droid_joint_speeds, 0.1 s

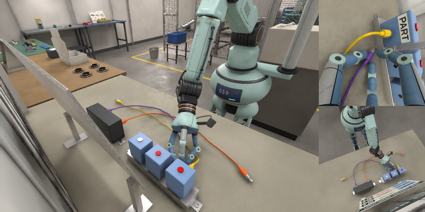R joints 0 47 105 -42 -40 77, 643 103 20, 72 43 -55, 68 -61 41, 23, tips 0 -19 146, 18 10 147, -17 10 147. Torso joints 292. Base. Camera 914 287 432, -59 -59 -55, -69 72 -4

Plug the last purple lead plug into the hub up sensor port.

[0.00, 0.05, -0.04, 0.02, -0.01, -0.02, 0.88, 0.000, 0.043, 0.001, -0.051, -0.030, 0.000, 0.042, -0.022, 0.001, -0.001, 0.000, 0.000, 0.00]
